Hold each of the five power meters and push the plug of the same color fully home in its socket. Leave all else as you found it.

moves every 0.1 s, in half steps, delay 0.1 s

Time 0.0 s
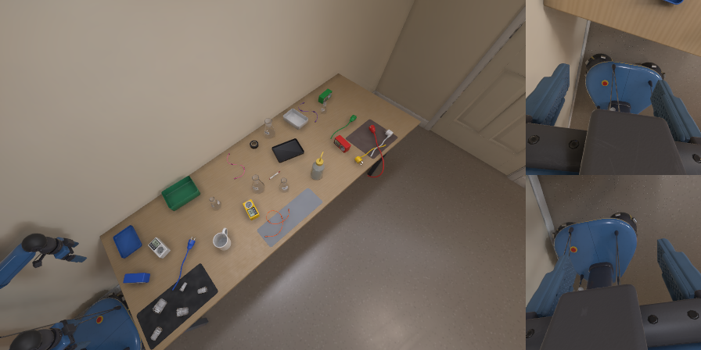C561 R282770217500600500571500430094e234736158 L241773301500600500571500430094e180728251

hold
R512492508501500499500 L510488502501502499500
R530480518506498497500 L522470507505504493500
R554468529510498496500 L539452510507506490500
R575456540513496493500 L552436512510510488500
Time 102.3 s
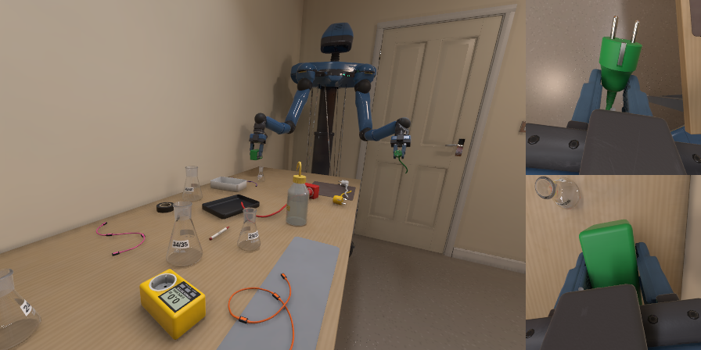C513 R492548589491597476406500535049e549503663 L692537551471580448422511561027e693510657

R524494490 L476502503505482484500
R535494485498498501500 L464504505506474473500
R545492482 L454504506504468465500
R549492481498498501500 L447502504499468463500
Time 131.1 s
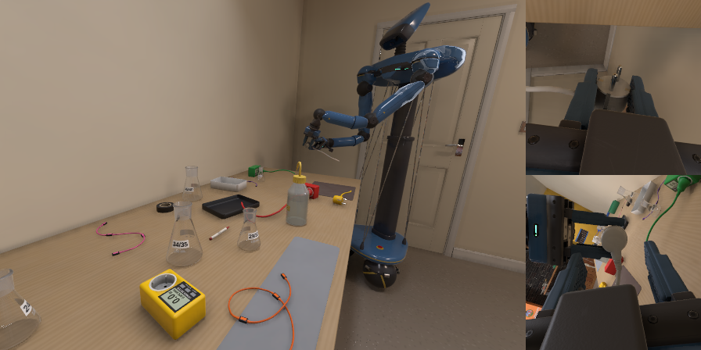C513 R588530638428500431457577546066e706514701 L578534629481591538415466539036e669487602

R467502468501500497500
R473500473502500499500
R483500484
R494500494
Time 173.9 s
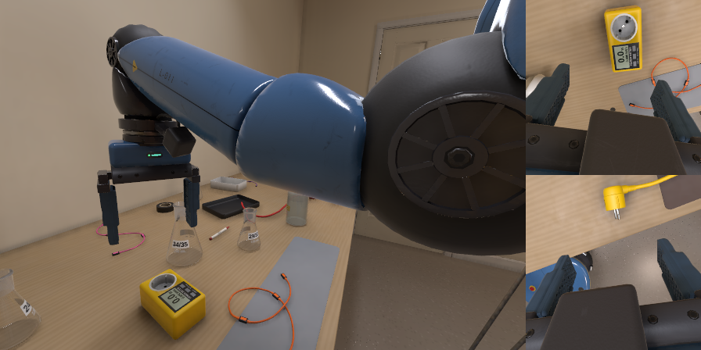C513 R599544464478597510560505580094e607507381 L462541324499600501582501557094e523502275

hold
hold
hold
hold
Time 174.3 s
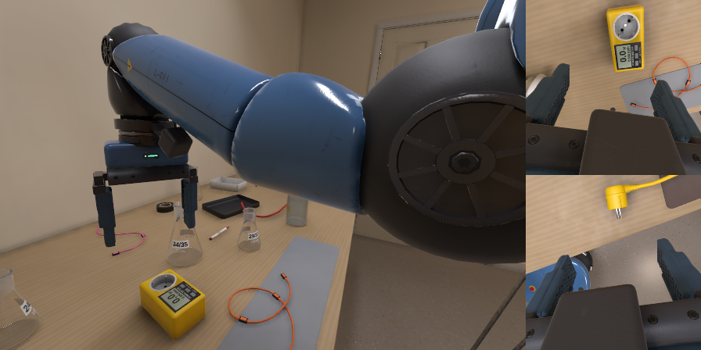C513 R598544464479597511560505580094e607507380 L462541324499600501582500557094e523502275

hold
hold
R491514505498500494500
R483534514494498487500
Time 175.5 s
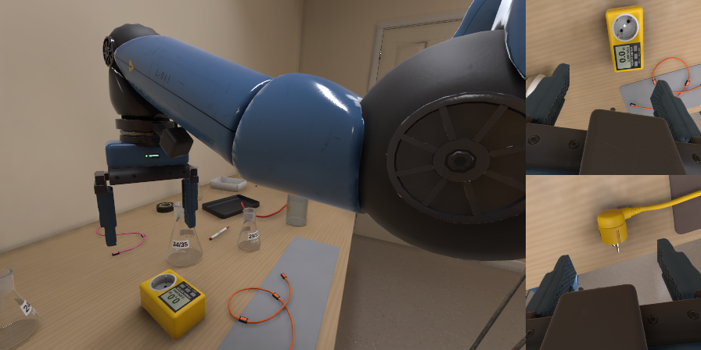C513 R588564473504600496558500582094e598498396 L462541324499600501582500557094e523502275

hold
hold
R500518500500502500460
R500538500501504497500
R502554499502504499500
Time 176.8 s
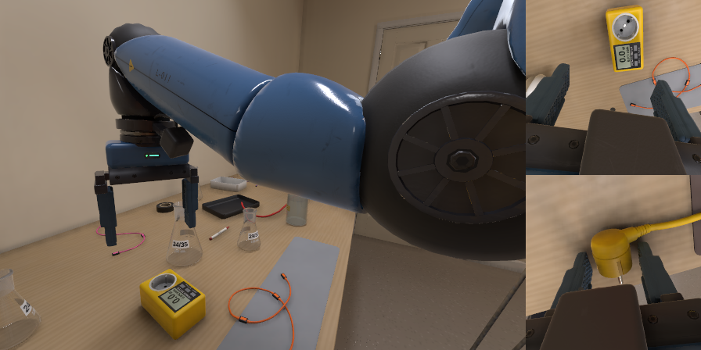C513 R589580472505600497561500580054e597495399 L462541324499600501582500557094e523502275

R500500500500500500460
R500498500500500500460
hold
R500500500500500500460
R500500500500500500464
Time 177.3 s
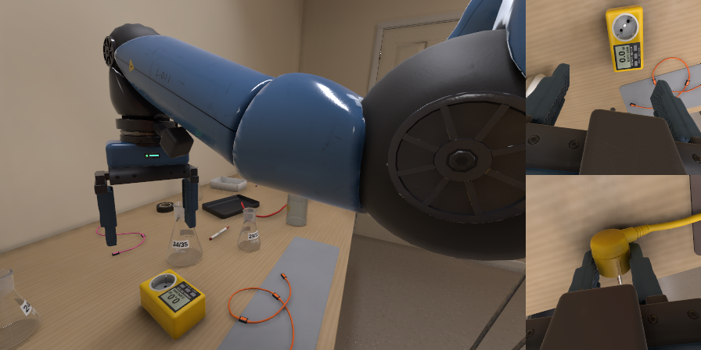C513 R589579472505600497561500580036e597495400 L462541324499600501582500557094e523502275

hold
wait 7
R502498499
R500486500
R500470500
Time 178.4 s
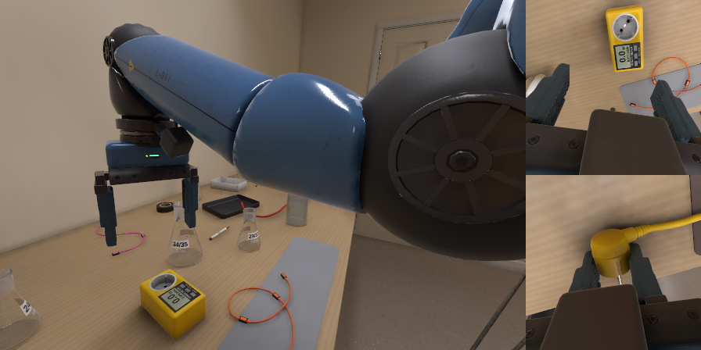C513 R589578473505600497561500580036e597496399 L462541324499600501582500557094e523502275

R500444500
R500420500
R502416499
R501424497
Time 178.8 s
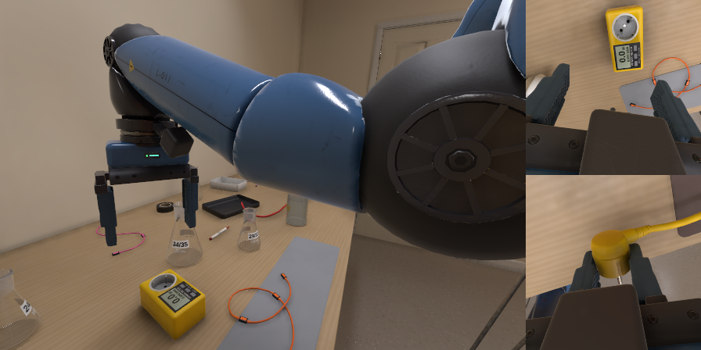C513 R589563473505600497561499580036e598498395 L462541324499600501582500557094e523502275

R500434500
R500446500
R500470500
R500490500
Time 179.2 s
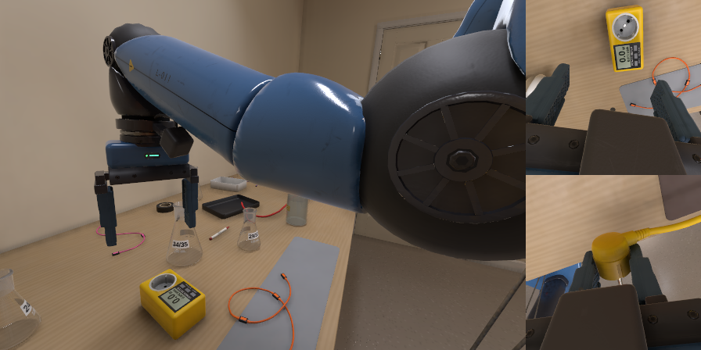C513 R589552472505600497561500580036e598498395 L462541324499600501582500557094e523502275

hold
hold
hold
hold
R492480502505490503500 L507494508507498496473
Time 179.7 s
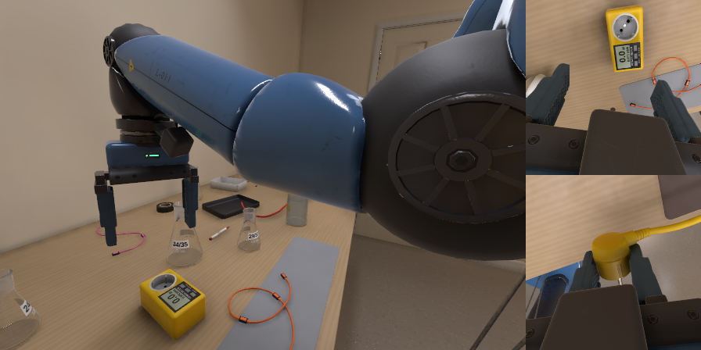C513 R589552472505600497561500580036e598498395 L462541324499600501582500557094e523502275

R483460505508478506500 L515490521514496491500
R475442506509466510500 L522486529521494487500
R468430506512458511500 L528482535526492483500
R464426505512456513500 L528480537528492481500
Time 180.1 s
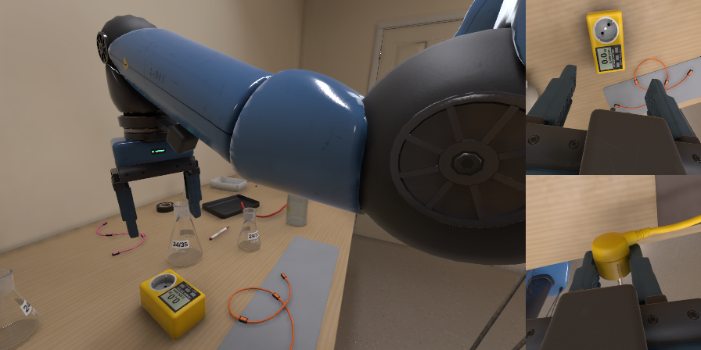C513 R584540474498600505540496592036e597499394 L466538330508598516579484560067e523503274

R456430501512454513500 L528478537527492479500
R443444486512454513500 L528478537527490479500
R429458467512456513500 L526478538525490478500
R421468453512456513500 L526480536525490478500
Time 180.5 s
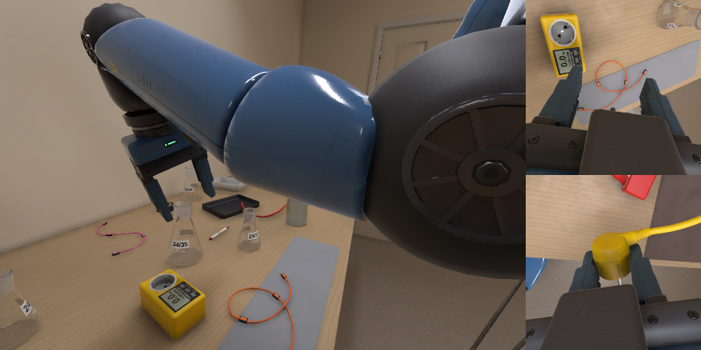C513 R571528471486598512507489599036e595500392 L472534338521591535570461560067e522503273

R418472444512454513500 L526480536524490476500
R420474437512454513500 L527478533524490476500
R424474431512456513500 L527478533522490476500
R431472427512456513500 L525478534521488475500
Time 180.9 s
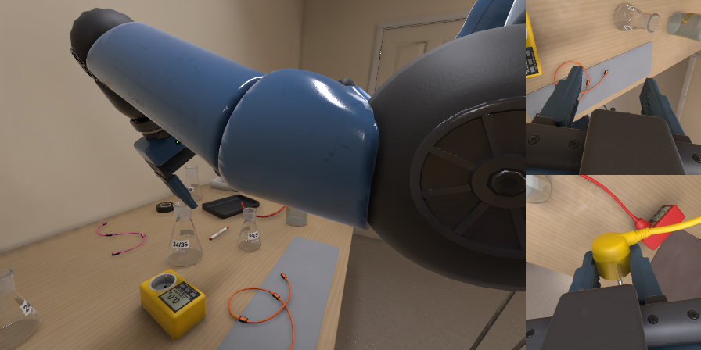C513 R553522458473595515475478594036e592505383 L478529346533578552556439556067e523503271

R435470424512454513500 L525478532521488473500
R440470420512454513500 L524478530519490473500
R443472417512456513500 L525478532519490473500
R444480413512460513500 L525478532519490473500
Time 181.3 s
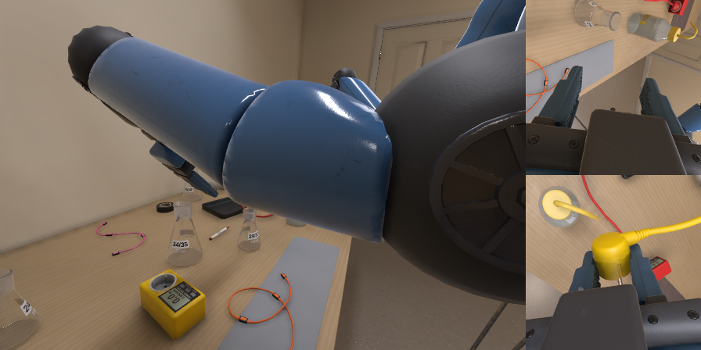C513 R539515440459590513447465577036e591508374 L484524353543562566537422550067e523504271

R444488413510462512500 L524478530519490473500
R444498413509468510500 L522478529518490471500
R442508413507472508500 L522478529516490470500
R440512416506474506500 L522478529516490470500
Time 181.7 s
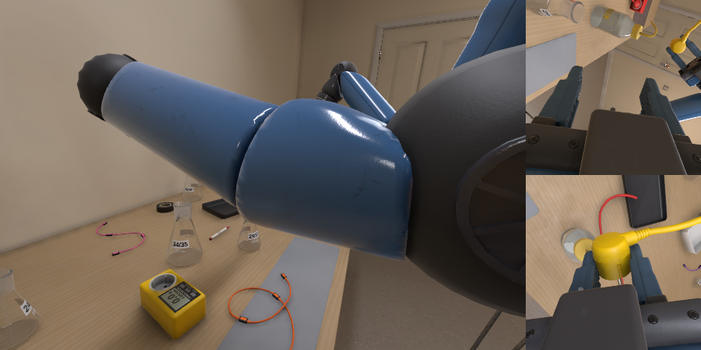C513 R526515421451587508432456559036e592512364 L489519360549543576515410541067e525505270

R440512416506474506500 L522478529516490470500
R440514416507474508500 L522480529514492471500
R442512415507474508500 L523480533515492472500
R447510422506476506500 L524484537511494476500
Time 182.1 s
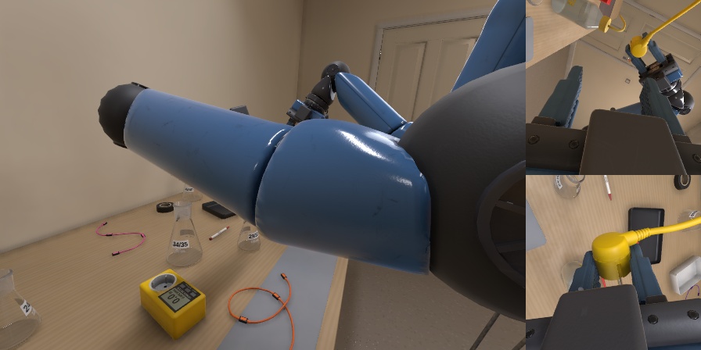C513 R513518403445584502424450542036e593513356 L494515367551523583491405531067e528506270

R453510431506480506500 L526490538509496482500
R463508447504484507500 L523498535505498490500
R474506464501488504500 L517502526
R486504481501494502500 L509500514
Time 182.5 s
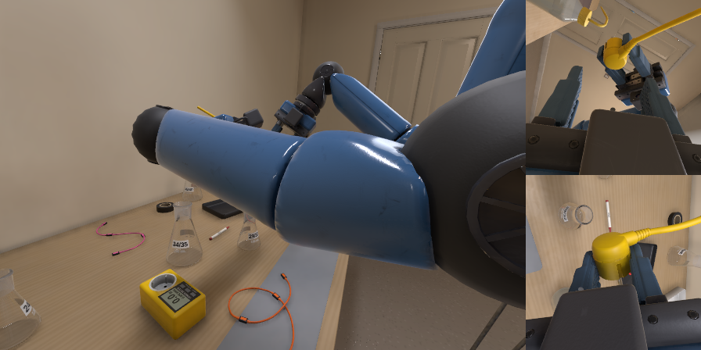C513 R504520390442582498422446530036e594514352 L498514374551515585482405527067e529506272

hold
L500500500
hold
L501500502500500500485
L505502511
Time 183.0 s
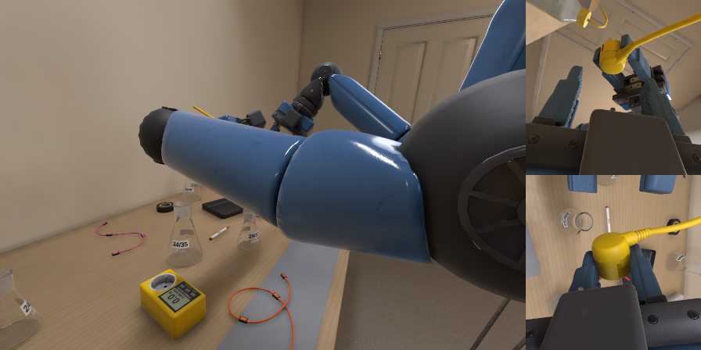C513 R504520390442581498422445529036e594514352 L499514375551515585482405527067e529506273

L513506521500498500500
L519508534
L523510541
L519506534
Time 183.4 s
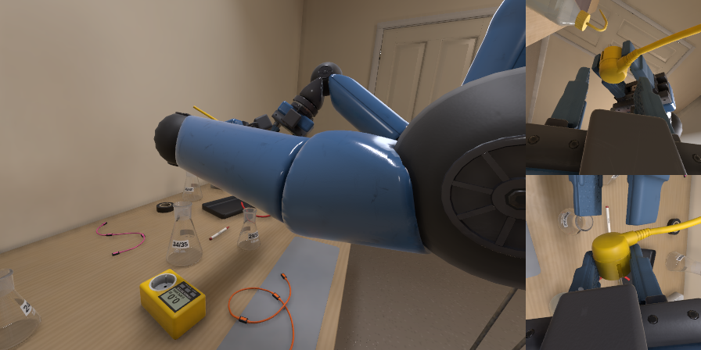C513 R504520390442581498422445529036e594514352 L502516382551515585482405527052e530505276

L512504519
L506500506
hold
L500500500
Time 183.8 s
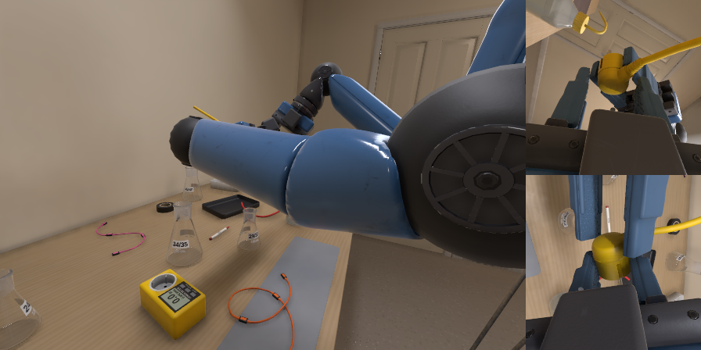C513 R504520390442581498422445529036e594514352 L504516384550515585482405527052e530505277

L500500500
L500498500500500500460
L500500500499500498460
L500500500499500498460
hold
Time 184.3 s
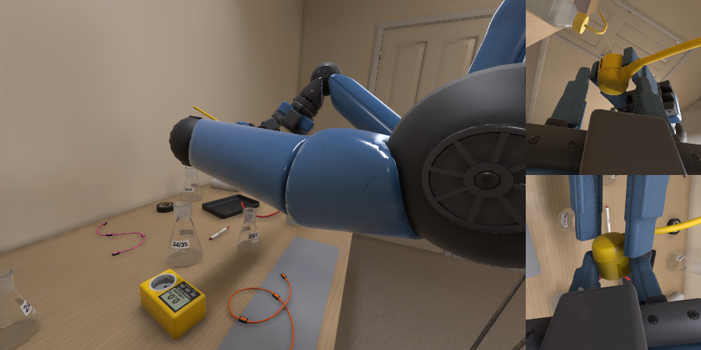C513 R504520390442581498422445529036e594514352 L504517385550514585481406527052e530504277

L500498500500500500460
L502500499500500500466
hold
hold
hold
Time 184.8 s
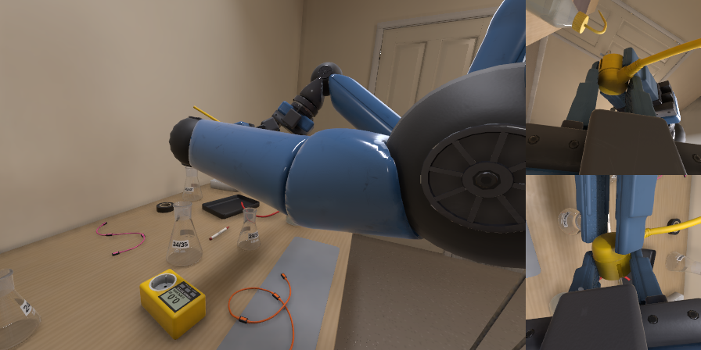C513 R504520390442581498422445529036e594514352 L504516385550514585481406527034e530504277

hold
R500498500500500500540
R500498500500500500540
R500498500500500500540
R500498500500500500540
R502500499500500500540
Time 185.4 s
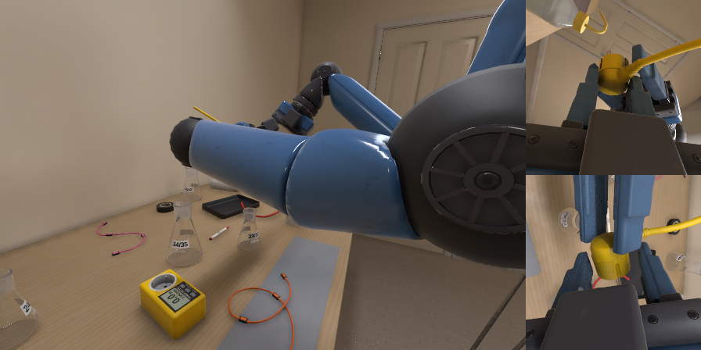C513 R504520390442582498422445529067e593514352 L504517385551514585481406527034e530504277

R502500499500500500527
hold
hold
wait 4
R506490500
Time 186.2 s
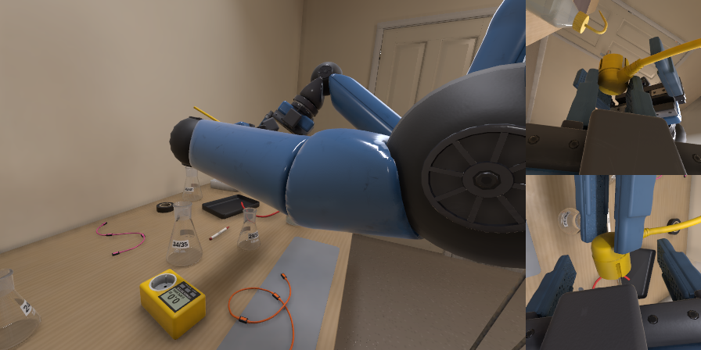C513 R504520390442582498422445529094e594514352 L504517385550514585481406527034e530504277

R517474501
R530458501 L500498500
R540446500
R534454500
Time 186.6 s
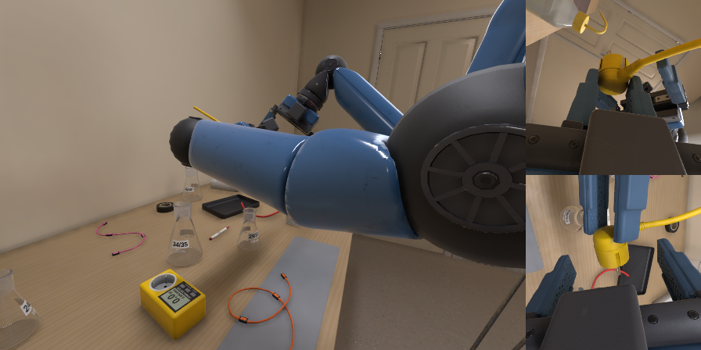C513 R509513390442581498422445529094e593514353 L504516385551514585481406527034e530504277

R515478502
hold
hold
hold
